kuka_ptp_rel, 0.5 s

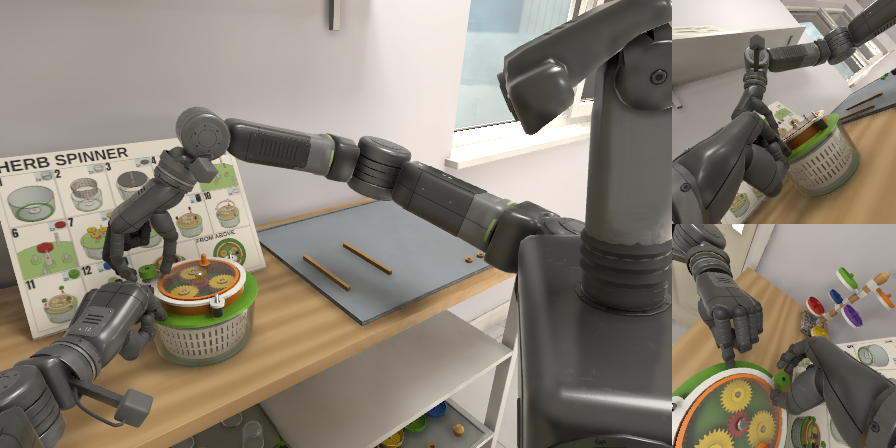R joints 112 25 -83 69 96 -68 0, 640 -65 132, -1 0 -100, 70 71 -1, 32, tips 15 23 124, 24 70 125, 6 70 125, -10 40 65, -21 39 59. L joints 103 38 -102 85 14 33 75, 578 -8 96, 15 -75 -64, -12 63 -77, 0, tips 21 -44 80, 17 -51 125, 6 -44 74, -10 -40 66, -22 -39 60. Torso joints 176. Base. Camera 182 385 467, 30 -86 -40, -94 -34 2

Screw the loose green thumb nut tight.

R: PTP_REL {A1 -0.69, A2 -15.06, A3 5.95, A4 -35.66, A5 17.02, A6 -23.06, A7 -57.73}
R: GRIP(32.3)
L: PTP_REL {A1 0.23, A2 0.11, A3 0.00, A4 0.27, A5 -0.01, A6 -0.16, A7 0.09}
SET_torso({t1 -0.9})
